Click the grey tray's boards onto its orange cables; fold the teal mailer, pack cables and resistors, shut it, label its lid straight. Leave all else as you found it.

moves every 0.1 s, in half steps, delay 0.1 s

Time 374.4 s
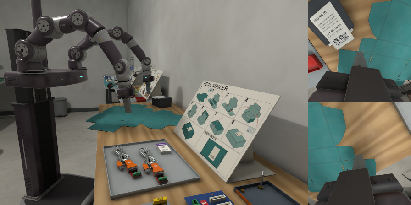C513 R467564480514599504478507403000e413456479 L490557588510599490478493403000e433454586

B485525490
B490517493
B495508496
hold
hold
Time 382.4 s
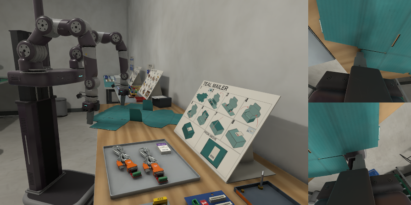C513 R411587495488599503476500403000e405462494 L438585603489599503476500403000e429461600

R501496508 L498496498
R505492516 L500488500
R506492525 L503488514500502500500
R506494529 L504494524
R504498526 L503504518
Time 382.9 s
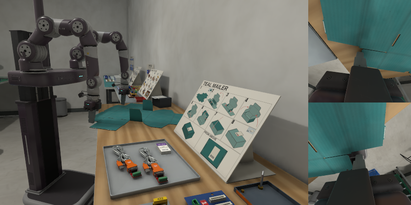C513 R412586499488599503476500403000e405461497 L439584605488599503475500403000e428460600

R503500520 L500508504
R503502512 L496506494
R502502506 L497504492
R502500506 L497502492
R501498508 L497500492
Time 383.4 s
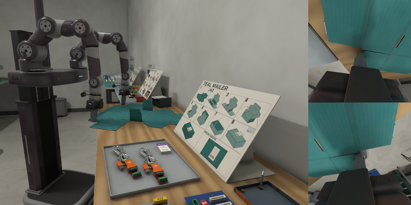C513 R413587504488599503476500403000e406461501 L439586605488599503475500403000e429462601

L495498492
R502498506502500498500 L493498491
R502494506506500496500 L493494491496500502500
R502486506510500497500 L493486491492500503500
R504474506510500497500 L491476491488500503500
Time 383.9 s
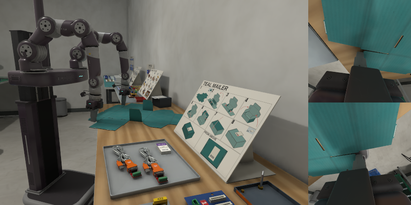C513 R413586504488599504476501403000e406461501 L440585605488599503475500403000e429461601

R505464510510500497500 L489468487488500503500
R505456516 L491458483
R506452523504500498500 L490452475
R509450537 L487452461
R512454551 L484456447
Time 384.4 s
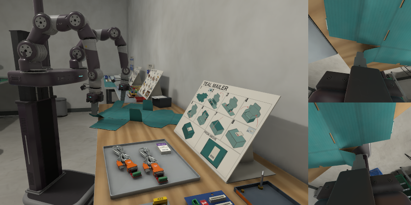C513 R414576508490599509475506403000e401453501 L438574601487599497475494403000e426453601

R517464565 L481464432
R519478576 L478478422
R518496578 L478498418
R518514578 L478516420
R514538561 L481542436
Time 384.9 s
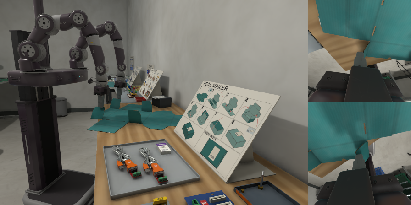C513 R419570526490599509476506403000e398448512 L434569583487599497475494403000e421445588

R507558539 L487558459
R503562516 L493560483
R498554498 L496554502
R496536494 L498536506
R496520496 L498520502
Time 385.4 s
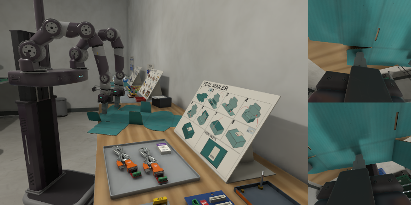C513 R421584533489599510476507403000e403461519 L432583577486599496475493403000e426457581

R498512498 L498510500
R496504498
R498478498 L498476498
R498448498 L498446498
R498418498 L500418500
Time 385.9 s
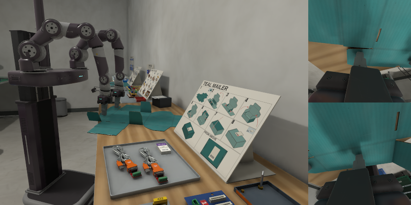C513 R421583533490599510476507403000e404462519 L432582577487599496475493403000e427459581

R498412496500496500513 L496410504500500500520
R518432503498472498500 L494424506
R541464513496444494518 L493448510500508502527
R563480521495420492500 L497468512498540502500
R572490527495408490524 L497480512494572502516
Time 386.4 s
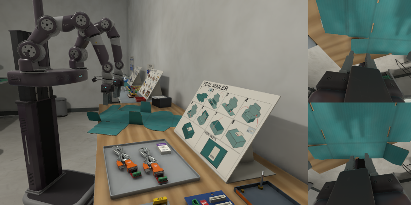C513 R427567534491599506504507400031e399449518 L431564578487599496469493405037e418442583

R570506533499404490500 L497488512492586501500e500494504
R566522537501402492524 L499490514492592499516e504496504
R563536539501402492500 L499496516492592499500
R563542541503404492515 L501498514492590499516
R554536536503418492500 L501498512492588499500
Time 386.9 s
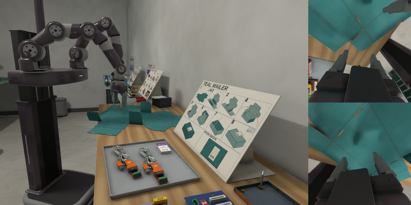C513 R445572544496600500581503441092e405460525 L431562583485599500410487458082e417440585

R540528527503438492500 L501498510492588499509
R521514516502466494500 L499500508494576500500
R506504504500488496500 L500500506496558500500
R498498500500498498500 L498498504498532500500
hold
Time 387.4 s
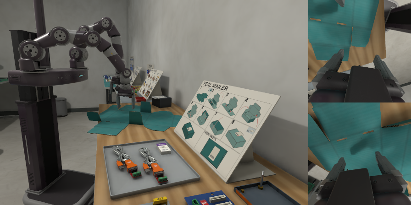C513 R453577549500600500597500476094e408470528 L432562585486599503404486523094e417440585

hold
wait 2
L498498498
L498498496
hold
L496498496
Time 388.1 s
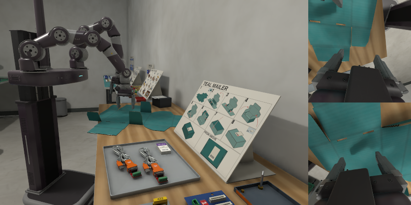C513 R453577549500600500597500476094e408470528 L432562585486599503404486525094e417440585

hold
hold
R490498469500500500471 L501514510492498499467
R483496437500500500460 L505532520484494501460
R474494412500500500460 L506542529478492502460
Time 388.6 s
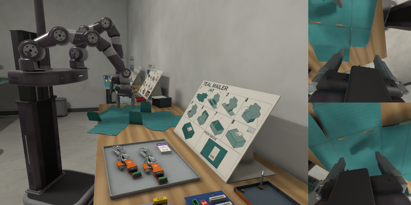C513 R452577547500600500597500476082e408469527 L432563586486599501404486524082e418441587

R471494402500500500460 L506546529476492504460
R467496395502500502460 L502548522480494503460
R465498395502498504486 L499548512486496501486
R459500395504496506500 L498546502490498499500
R459500395505494508500 L498542496494500500500
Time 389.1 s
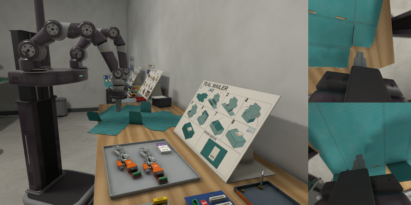C513 R445576521500600502597501476000e407461512 L434576591483597481403487521000e425454600

R459502397505494508500 L496536496496500500500
R459502399505494510500 L496528498
R457502403505494510500 L496514498
R452504412505496508500
R436508447504498506500
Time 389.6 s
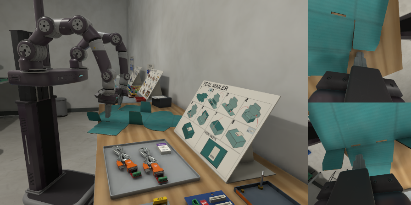C513 R435577495492599507598509482000e406458493 L434585591483596477403488521000e427462602

R423510486502498502500
R425510513
R436508519
R461504513500500502500
hold
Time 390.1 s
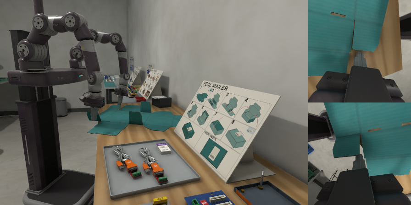C513 R418580490490599509598511484000e402456488 L434584591484596478403488521000e427462602

hold
hold
R501502514 L499498490
R502504530 L497498482498500500500
R503508538 L497498482
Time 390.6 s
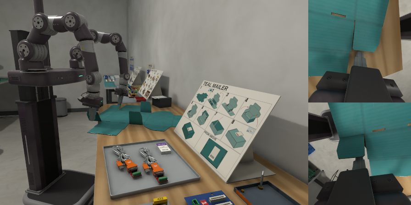C513 R417580492489599509598512483000e402456489 L434584590484596478403488521000e427462601

R505508540 L497496488
R507506541498500500500 L497494490
R505504536 L497492490
R502502522498500500500 L497484484
R499498508 L496476478502500500500
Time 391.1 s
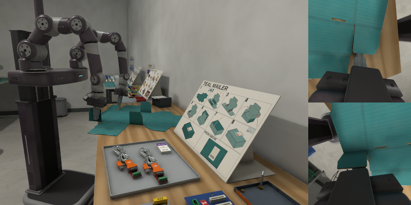C513 R418582502489599508598512483000e404458498 L434584586484596477403488521000e427461598

R498492502 L492472465506500498500
R498486500 L491470455510500499500
R498480500502500500500 L489472451516500497500
R498476500504500498500 L491476451520500495500
R498472500 L493480453518500495500
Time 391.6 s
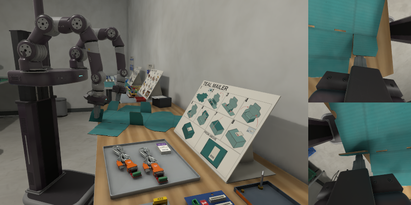C513 R418580504489599507598512483000e404456499 L432577577485598485403488520000e425454587

R498472502 L493482459514500497500
R501474516498500502500 L493482461510500499500
R506478530 L493484461
R505496540 L493498459
R505516542 L491516459500500500500
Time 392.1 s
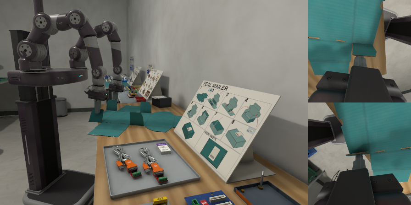C513 R419573507489599508598512483000e401451501 L430572566487599497402488519000e422448573

R505532536500500500500 L492532465
R504540524 L496538474500500500500
R501542514494500500500 L497540486504500498500
R500538504490500501500 L496538494508500499500
R498528502 L498528498506500498500
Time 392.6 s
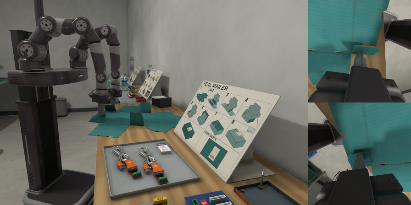C513 R420581515488599505598512483000e405458508 L429580559487599499403488519000e424456564

R498518500498500500500 L498518502
R498518500 L498512502
hold
R498494500 L500480500
R498462500 L500450500
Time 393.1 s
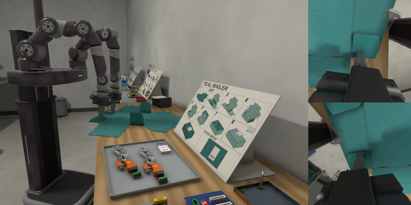C513 R421584515488599503598512483000e406461509 L428585558488599502402488518000e426460562

R498424500 L500418498
R500406504498500498523 L494404500500500500523
R521432518498500496500 L492422505
R548466534498500494540 L491448513502500502540
R573494545499500492531 L494468524502500502540
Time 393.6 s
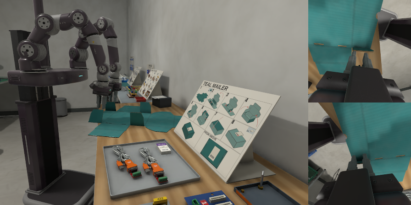C513 R422568517490599502598510483023e400448510 L428567559489599502402489518023e418443566

R585506550499500490532 L498476532500500502540
R585524550499500490500 L497486536500500504531
R579538548499500490515 L500494532
R565540539499500492500 L501500520
R552532530501500492500
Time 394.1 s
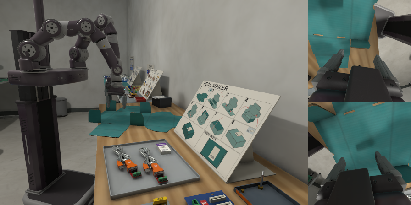C513 R443573529497600500598503483093e406459517 L428561567486599502403486518094e416439572

R529518516
R510506505
R500498500
hold
hold
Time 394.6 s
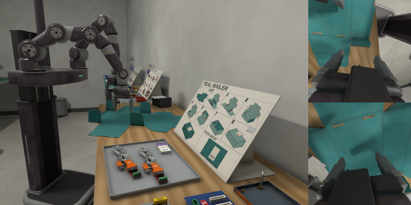C513 R451577533500600500598500483093e409466520 L428562568486599502403486518094e416439573

hold
R497512488500498500500 L495498484500498500500
R496526478500496500500 L492500469500494500500
R496532474500494500500 L490510467
R496530476 L490522473500496500500
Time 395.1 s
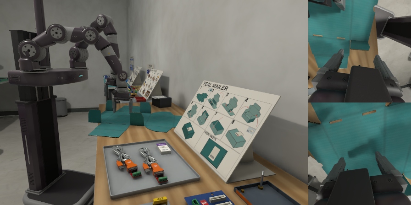C513 R450581531500600500599500485093e410468519 L427562564486599502402486516094e416439571

R497522486500498500500 L491534483
R498516496 L492544495
R498510500 L492550501
R498508500 L492550503
R496510500 L494542502
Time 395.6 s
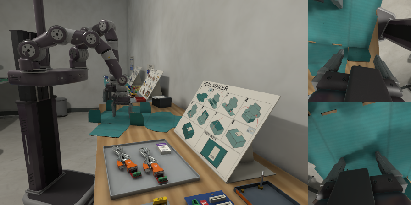C513 R450586528500600500599500486093e411472517 L426573561486599502402486514094e420448566

R494514500 L496530500
R492520497 L506512498
R492524497 L518496497
R490524497500498500500 L524482496
R490524497500496500500 L524474496
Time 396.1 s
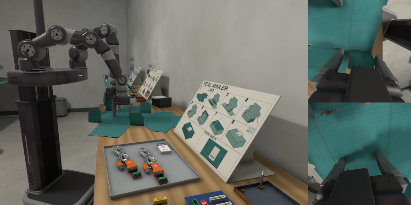C513 R450586528500600501599500486093e411473517 L427578561486599502402486514094e424454565

R488524499 L530472494
R488524499498494500500 L536472495
L543474493
L547476491
L553478492499500490500
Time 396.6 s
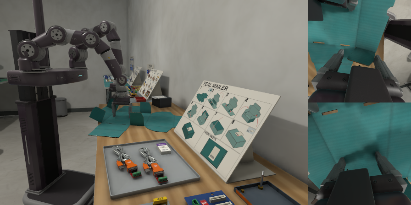C513 R450586528500600501599500488093e411473517 L434570560484599502402484514094e423449567

L557480490499500486500
L561484490497500482500
L565490491497498482500
L565500491497500482500
R490524497498500500500 L559508490497500484500
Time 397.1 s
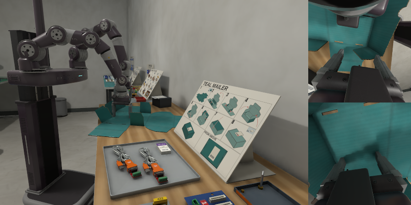C513 R450586528500600501599500488093e411473517 L447565558492600502401492514094e423447568

L551514494497500486500
R492524497500502500500 L547514493
L551498494499500490500
L565478493499500488500
L585478488499500484500
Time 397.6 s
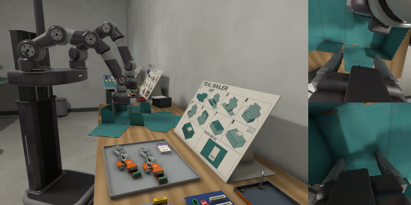C513 R450586528500600501599500488093e411473517 L461565556500600500401500515094e426450568

L601484485497500482500
L593490487497500482500
L575492491497500484500
L542496495
hold
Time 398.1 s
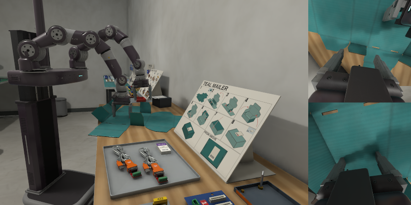C513 R450586528500600501599500488093e411473517 L483561553513599498402513514094e429455569

hold
hold
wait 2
L502500500
hold
hold
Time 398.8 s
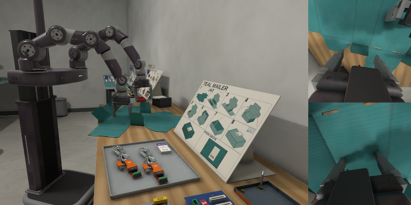C513 R450586528500600501599500488093e411473517 L483562553514599498402514514094e430456569

hold
L502534498
L506568498
L506586498
L506576500
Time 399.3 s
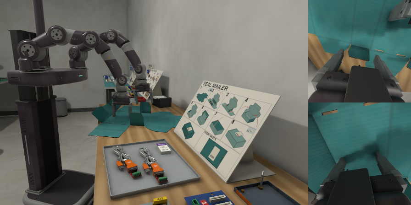C513 R450586528500600501599500488093e411473517 L485571553513599498402514514094e432462568

L494542502
L482506501
R494524496498504500500 L474484502
L472476502
R496524496500506500500 L466476504
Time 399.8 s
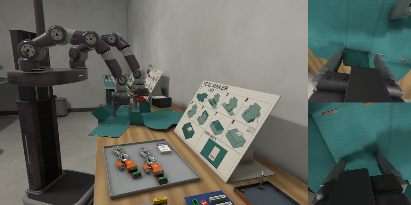C513 R450586528500600500599500488093e411473517 L482576553515599498402515514094e433466568

R496524496500508500500 L459478507502502504500
L455482511504512504500
L455484517506522506500
L451484519507528511500
L448486520507530515500
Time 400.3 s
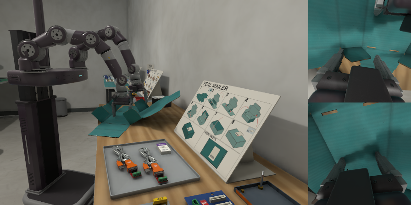C513 R450586528500600501599500487093e411473517 L474568555516599498405516525094e429456569

L444488520507532517500
L444494520507530519500
L443502518505524518500
R494524498498504500500 L445508514505516516500
R492524497498502500500 L449514510503508514500
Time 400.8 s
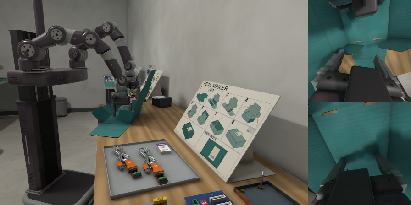C513 R450586528500600501599500487093e411473517 L461565560506600499413506548094e425449571

L458518505
L472514504502500506500
hold
hold
L492508501
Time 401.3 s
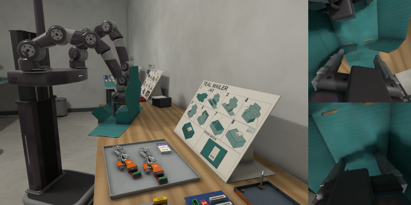C513 R450586528500600500599500487093e411473517 L455567561503600499413503550094e424448571

R492520497
R494496498
R494464496
R494428494
R489410487500500498487
R472416474
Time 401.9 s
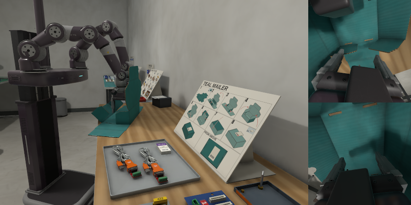C513 R449577527500600500599500486093e409466516 L455567561503600499413503550094e424448571

R455428459500500502487
R442438446
R436446439
R435462433499500508500
R437480427501500516500
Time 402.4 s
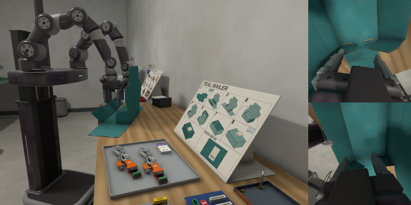C513 R437560515500600500599500487069e399446509 L455567561503600499413503550094e424448571

R439500425503500520500
R449514432501500518500
R467532458
R487546483500500504500
R506534494500500500500
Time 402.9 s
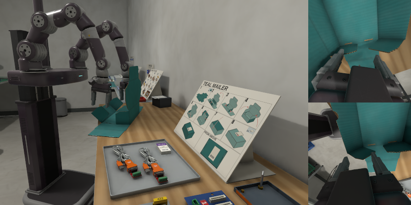C513 R425564499488599502598512487069e398444498 L455567561503600499413503550094e424448571

R522514496498500498500
R534500494498500494500
R544494495499500490500
R553494494499500488500
R555502492499500488500
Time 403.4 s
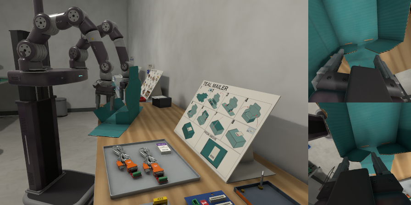C513 R433566498492600501599508487069e401449497 L455567561503600499413503550094e424448571

R551508494499500488500
R545512493499500490500
R534514494499500492500
R524516496
R514516499
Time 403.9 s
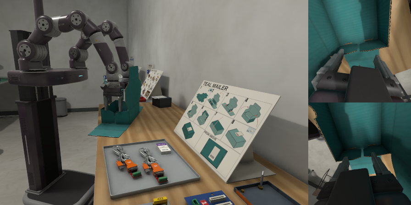C513 R445567496499600500599501487069e405453497 L455567561503600499413503550094e424448571

R504516500 L494504502502500506494
R504518500 L495488508502490506500
L501472518502476506478
L509478537500448502500
L514496555500420502478
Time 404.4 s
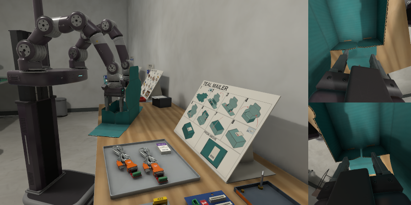C513 R446567496499600500599501487069e406454497 L454563564501600500408501538066e423446573

L516506563500408502500
L515508565500406502478
L515510567502406500500
L515514569502406500490
L513526571502406500500
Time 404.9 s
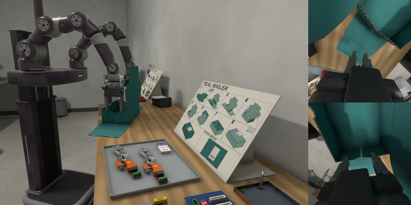C513 R446567496499600500599501487069e406454497 L458565581500600500410500456012e426447584

L513538573500406500494
L513546577500406500500
L513548575502410500495
L508552559502432500500
L505550536502460498500
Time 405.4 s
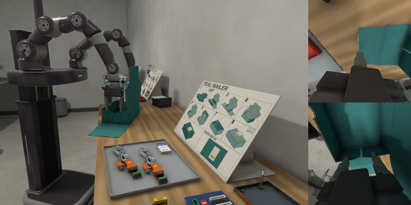C513 R446567496499600500599501487069e406454497 L461576601499600500473499404000e431456597

L503544516502482498500
L502534504
L502522498
L502514498
L500512498500500500500
